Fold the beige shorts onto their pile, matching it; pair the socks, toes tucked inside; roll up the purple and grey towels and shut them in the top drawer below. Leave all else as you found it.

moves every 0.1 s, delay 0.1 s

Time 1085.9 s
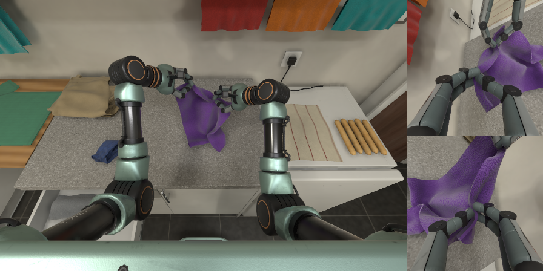C555 R515627383441562552499435576000t500491643i512504645m488507646e550620279 L488611386557562554501566425000t500508643i512500643m488494645e456615286 E500556

R500513513502502498500 L500515515
R500512513502503497500 L500515515502499501500
R500512514 L500514516502499501500
R500512514502503498500 L499515516501498501500
R500512513502503497500 L500515516501498501500
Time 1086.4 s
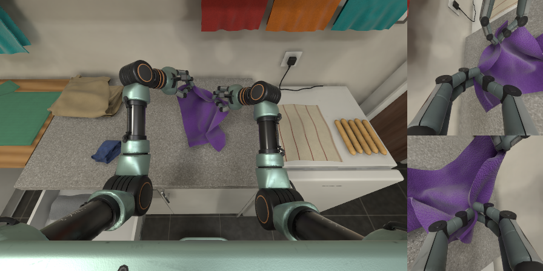C555 R515634391445562556499433574000t500491643i512504645m488507646e550618282 L488619395554562557501568426000t500508643i512500643m488494646e456614288 E500556

R500512513502502498500 L500515515502499502500
R500512513502502498500 L500514515502499502500
R500513513 L500515515
R499513512502501499500 L500515515502498501500t500490496
R500513512 L500516515502498501500
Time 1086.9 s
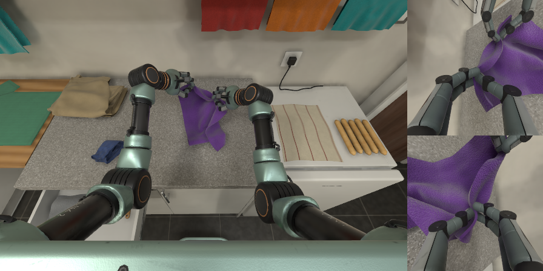C555 R515642400449562560499431572000t500491643i512504645m488507646e550616286 L488628404551562560501569428000t500508643i512500643m488494646e455611291 E500556

R501513511502501499500 L500515515502499501500i500505498m500511495
R501512512503501499500 L500515515502499501500
R500513511 L500516514502499501500
R500513511502501500500 L500516514503499501500t500490495
R500512511502501499500 L499516514503498501500m500512495
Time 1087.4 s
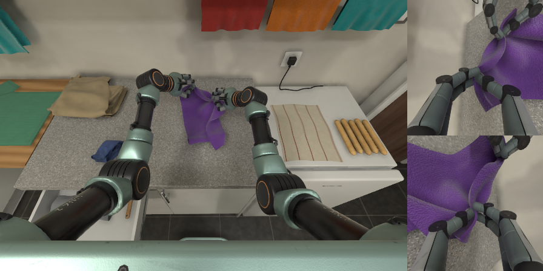C555 R515649406451561562499428570000t500491643i512504645m488507646e551613290 L488637413549560563501572431000t500508643i512500643m488494646e454607296 E500556

R500514510503501499500t500511495 L499516514502498501500
R500512509m500488495 L500515513502499501500
R501511507502501499500 L500512511502499501500
R500505505i500492496 L500508506501499501500
R500503501 L500503502
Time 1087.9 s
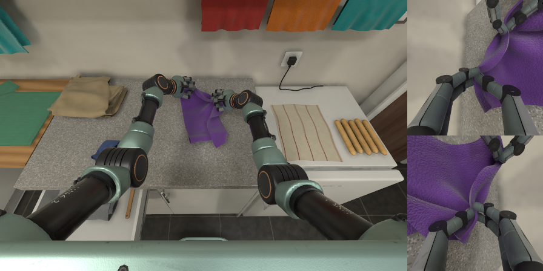C555 R515656411452559565499426567000t500491643i512504645m488507646e551610294 L488645419547559566501574433000t500508643i512500643m488494646e453602301 E500556

Rt500512495
hold
R500498498
Ri500491496
hold
hold
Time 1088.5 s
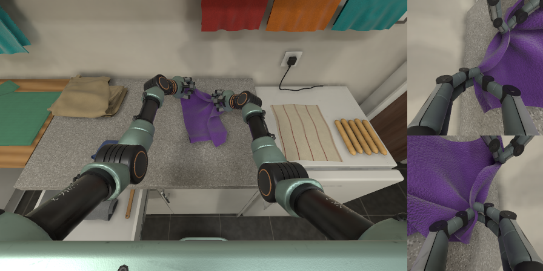C555 R515656411452559565499426567000t500491644i512504645m488507647e551610294 L488645420546559566501574433000t500508643i512501643m488494646e453601302 E500556

R499498498 L500498497i500505498
hold
Rm500487494
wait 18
R500497499502500500500
R500496500503500500500t500508496i500495497m500491496
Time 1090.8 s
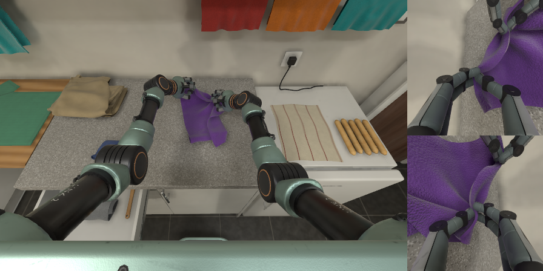C555 R515656411452559565499426567000t500491644i512504645m488507647e551610294 L488645420546559566501574433000t500508643i512501643m488494646e454602301 E500556

R500495501503500500500t500500499i500504500m500500499
R500495501504500500500t500492501i500511501m500508499
R500495501504500500500t500490502i500512502m500510500
R500496500504500500500t500491502i500510501m500509500
R500496499503500500500t500496501i500505501m500505501
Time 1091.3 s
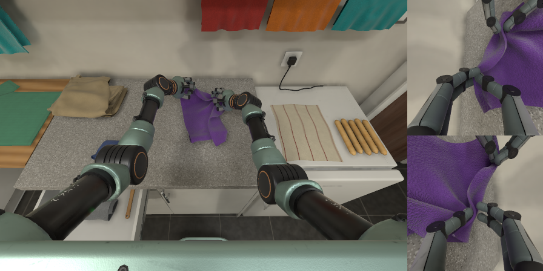C555 R515654413452555569499422562014t500484645i512514646m488515646e551611293 L488645420546559566501574433000t500508643i512501643m488494646e454602302 E500556

R500498498503500500500t500499500m500501500
R500498498504500500500
R500498499
R500498499502500500500i500499500
hold
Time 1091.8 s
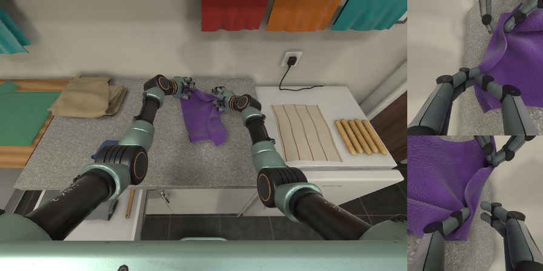C555 R515653413452551571499419558019t500481645i512518647m488517646e551612292 L488645420546559566501574433000t500508643i512501643m488494646e453602302 E500556

hold
hold
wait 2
R500498500495500500500
R501499502489500500500
R501498503487500500500
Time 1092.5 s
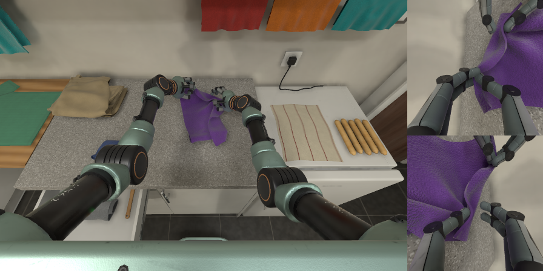C555 R515653413452554569499421561018t500481645i512517647m488517646e551610295 L488645420546559566501574433000t500508643i512501643m488494646e453602302 E500556

R501499502487500500500
R500499502487500500500
R501499502487500500500
R500498501492500500500
R500498499
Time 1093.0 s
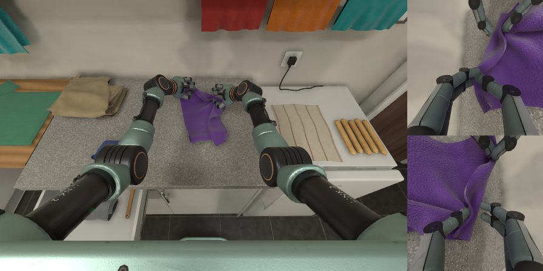C555 R516654415452568555499437578018t500481645i512517647m488517646e552600304 L488645420546559566501574433000t500508643i512501643m488494646e454602301 E500556

hold
hold
hold
hold
hold
R500498497
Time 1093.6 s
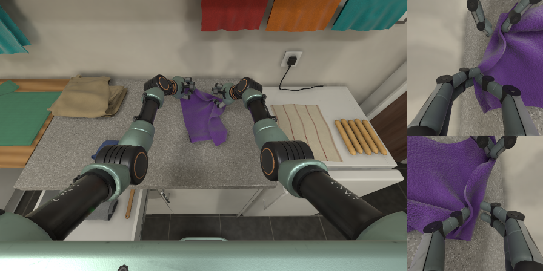C555 R515654415452569555499438578018t500481645i512517647m488517646e552600304 L488645419546559566501574433000t500508643i512501643m488494646e454602301 E500556

hold
hold
hold
R500500498499500500500t500503500i500495500m500496500
R500500497498500500500t500504500
R501500496497500500500t500504500i500494499m500495500
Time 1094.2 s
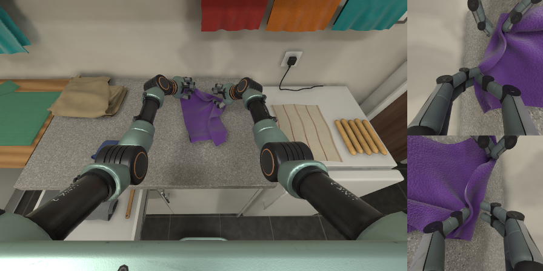C555 R515655414452570554499439579013t500484645i512514647m488515646e552600304 L488645420546559566501574433000t500508643i512501643m488494646e454602301 E500556

R501500496497500500500t500504500i500494499m500495500
R500500496498500500500t500504500i500495500m500495500
R500500496498500500500t500504500i500496500m500495500
R500499497498500500500t500504500i500496500m500495500
R500498499498500500500t500504500i500495500m500495500
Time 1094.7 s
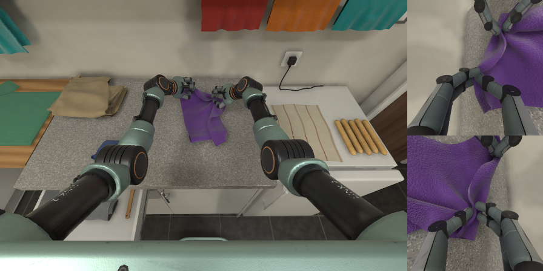C555 R516655413452572551499442581002t500489645i512507647m488509647e552599305 L488645420546559566501574433000t500508643i512501643m488494646e453602301 E500556

Rt500504500i500495500m500495500
Rt500505500i500495500m500494500
Rt500506499i500495499m500493499
Rt500505498m500495498
Rt500512494i500490495m500490495
Rt500518491i500486493m500485493
Rt500519490i500485493m500484492
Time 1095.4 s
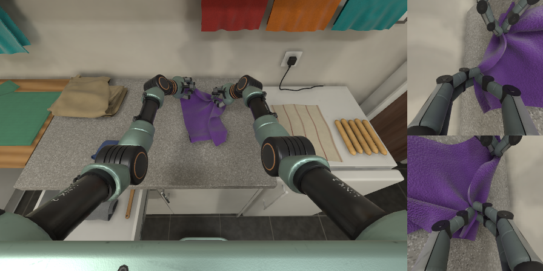C555 R516655413452573550499443582000t500491646i512502647m488504648e552597306 L488645420546559566501574433000t500508643i512501643m488494646e454602301 E500556

hold
hold
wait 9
R500496497502500500500 L500498498499500500500
R500494497505500500500 L500497497497500500500
R500490496508500500500 L499494495496500500500
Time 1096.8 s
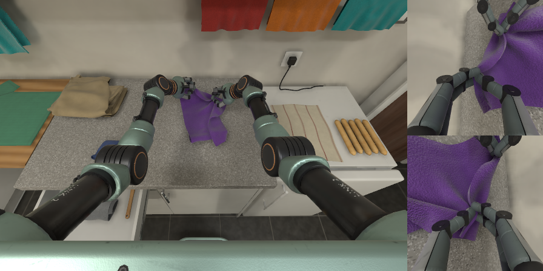C555 R516655413453572551499442581000t500492646i512501647m488504647e552600304 L488645419546560565501573432000t500508643i512501643m488494646e454601302 E500556

R500485497509500500500 L499492493495500500500
R499482496507500500500 L499491491495500500500
R499482496505499501500 L499490491496501499500
R500483494502499501500 L499491489497501499500
R501484493499499501500 L498490489498501499500
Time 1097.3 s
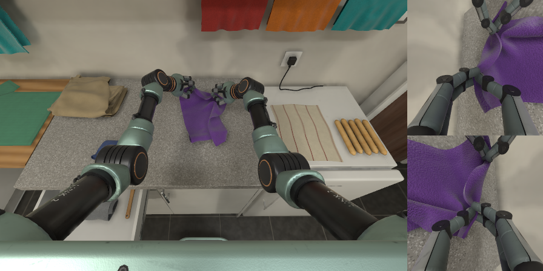C555 R515647412452565559499433574000t500492646i512501647m488504647e551607298 L487642416547565560501568426000t500508643i512501643m488494646e453603301 E500556

R501483492499499502500 L500489488498501499500
R501484491499499502500 L499489488498501499500
R501485490498499501500 L500489487499502499500
R500484490 L499488487499501499500
R500484490499499501500 L499489487499501499500
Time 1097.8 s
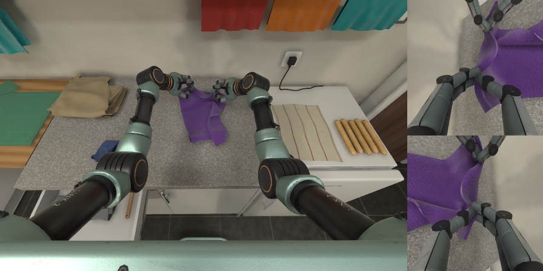C555 R516640408450566556499435576000t500492646i512501647m488504647e551609296 L487637410549565557501566425000t500508643i512501643m488494646e453607297 E500556

R500486490499499501500 L499489488499501499500i500505498
R500488492499499501500 L500491490
R500491494 L500493493t500489495
hold
hold
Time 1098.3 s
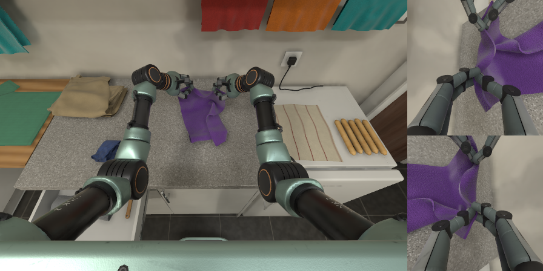C555 R516634405448566555499436577000t500492646i512501647m488504647e551610294 L486633406550566556501565424000t500508643i512501644m488494646e453609295 E500556

L500499498m500512495
hold
hold
Li500506497
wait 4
R500498499
R500496498 L500497497
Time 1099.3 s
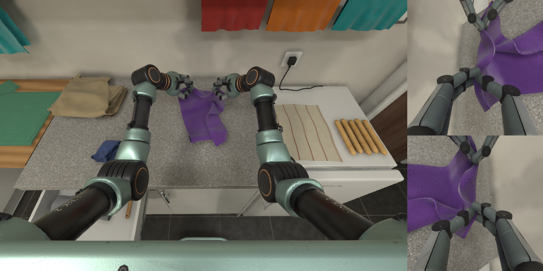C555 R516634405448566555499436577000t500492646i512501647m488504647e551610294 L486633406550566556501565424000t500508644i512501644m488494646e453609294 E500556

R500493495 L500494494500501499500
R501490491500499501500 L500490490
R501486487 L499486487499501499500
R501484486499499501500 L499484485
R501483485 L499484484499501499500
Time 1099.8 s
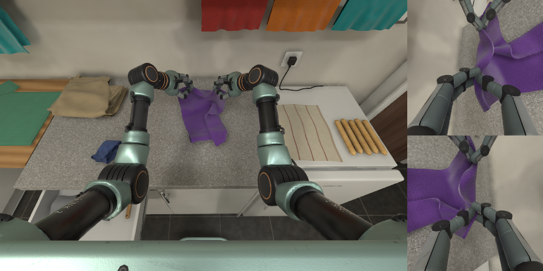C555 R516629401447565554499436577000t500492646i512501647m488504647e551612292 L486628401552565555501564423000t500508644i512501644m488494646e453611292 E500556

R501483486500499501500 L500485485
R501483486500499501500 L500484485500501499500
R500483486499499501500 L500484485
R500483486499499501500 L499484485500501499500
R501483486 L499484486499501499500
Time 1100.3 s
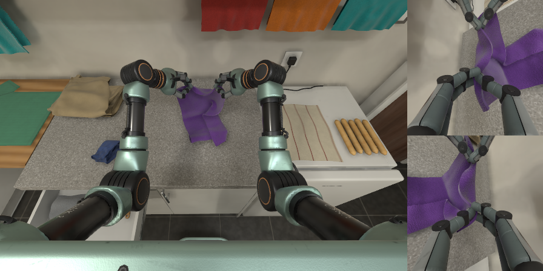C555 R517620394445565552499437577000t500492646i512501647m488504647e551613290 L486620394554565554501564423000t500508644i512501644m488494646e454614289 E500556

R501483486500499501500 L499484485499501499500
R501484486500499501500 L499484485500501499500
R501484486500499502500 L500484485500501498500
R501483486500499502500 L500484486500502498500
R501483486501498502500 L499484485501502498500
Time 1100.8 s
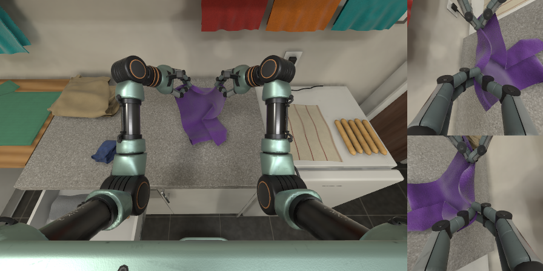C555 R517612387443564552500437577000t500492646i512501647m488504647e551615288 L486612387556564553501563423000t500508644i512501644m488494646e454615287 E500556

R500484486501498502500 L499484485501502498500
R500484486501498502500 L499484486501502498500
R500483485501498502500 L500483486501502498500
R501484485501498502500 L500484486501502498500
R501484485501498502500 L500483485501502498500
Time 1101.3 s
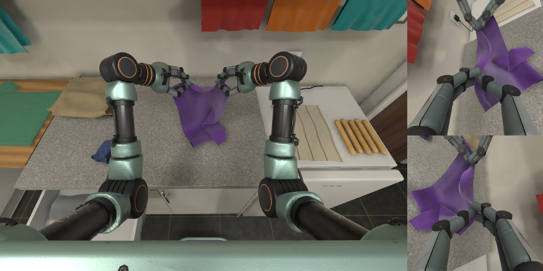C555 R518604380439561551499435576000t500492646i512501647m488504647e552616287 L486604380560560552501565424000t500508644i512501644m488494646e453616285 E500556

R500484486501498502500 L500483485501502498500
R500483486501498502500 L499484486
R500483486501498502500 L499484486501502498500
R501483486501498502500 L499483486501502498500
R501484486501498502500 L500484486501502498500
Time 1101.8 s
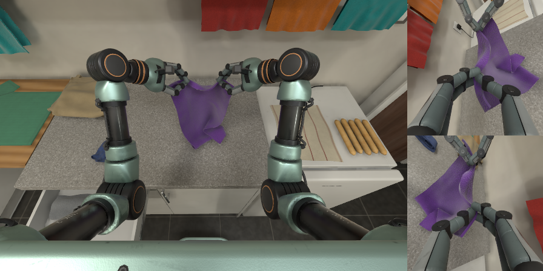C555 R518595373435557550499434575000t500492646i512501647m488504647e554616286 L485595372564557551501566425000t500508644i512501644m488494646e451617285 E500556

R500484486501498502500 L500483486501502498500
R500483486501498502500 L500483486501502498500
R500483486501498502500 L500483486501502498500
R501483486502498502500 L500483486502502498500
R501483486502498502500 L499483486502502498500
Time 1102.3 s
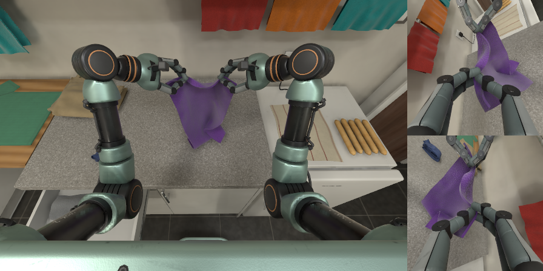C555 R518587367432554549499432574000t500492646i512501647m488504647e556616287 L486587366567554551501568426000t500508644i512501644m488494646e449617286 E500556

R500483486502498502500 L499483486502502498500
R500483486502498502500 L500483487502502498500
R500483486502498503500 L500483487502502497500
R501483487502497503500 L500482486502503497500
R501483487502497502500 L499483486502503498500
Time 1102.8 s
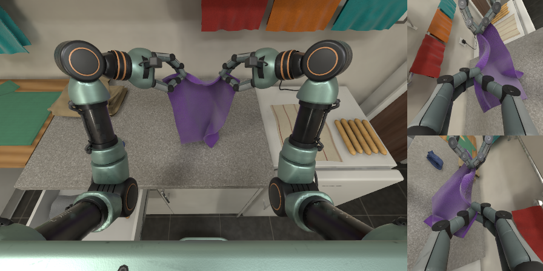C555 R518578360427549548499429571000t500492646i512500646m488504647e560616288 L486578359572549550501571429000t500508644i512501644m488494646e445616287 E500556

R500483487502498502500 L500483487502502498500
R500483487502498502500 L500483487502502498500
R500485488502498502500i500489494 L500485488502502498500
R500488491502498502500 L499488491502502498500
R500492494 L500492494
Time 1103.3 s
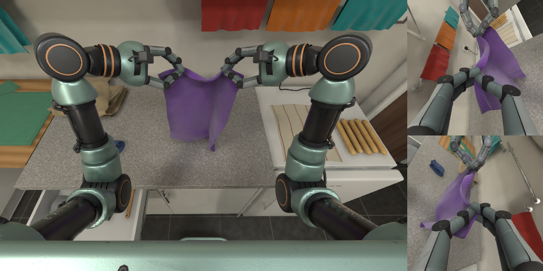C555 R518571355424545547499427569000t500492646i512499646m488504647e564615290 L485571354575545549501573431000t500508644i512501644m488494646e441615288 E500556

hold
hold
hold
hold
hold
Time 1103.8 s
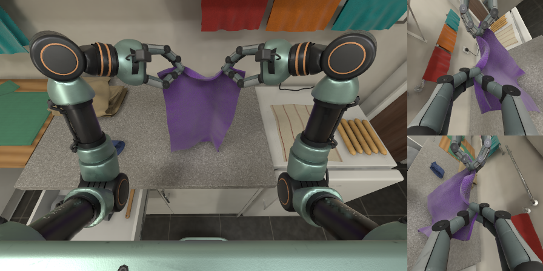C555 R518570354424545547499427568000t500492646i512497645m488504647e564614290 L486570354575545549501573432000t500508644i512501644m488494646e441615289 E500556

hold
hold
hold
hold
hold
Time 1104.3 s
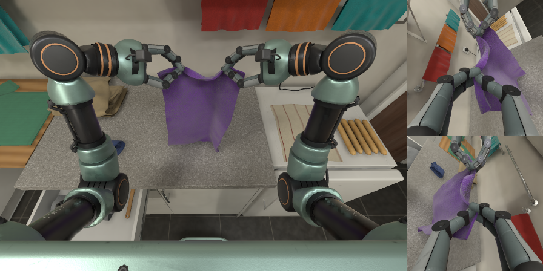C555 R518570354424545547499427568000t500492646i512497645m488504647e564614290 L486570354575545549501573432000t500508644i512501644m488494646e441615289 E500556

hold
hold
hold
hold
hold
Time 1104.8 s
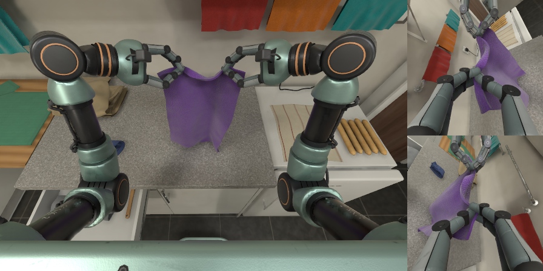C555 R518570354424545547499427568000t500492646i512497645m488504647e564614290 L486570354575545549501573432000t500508644i512501644m488494646e441615289 E500556

hold
hold
hold
hold
hold
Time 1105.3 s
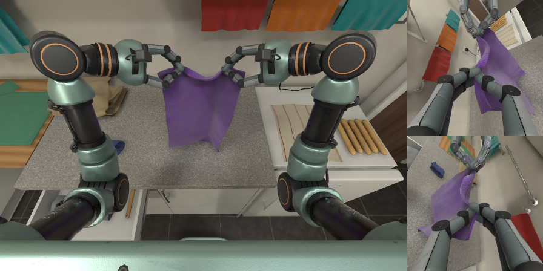C555 R518570354424545547499427568000t500492646i512497645m488504647e564614290 L486570354575545549501573432000t500508644i512501644m488494646e441615289 E500556

hold
hold
hold
hold
hold
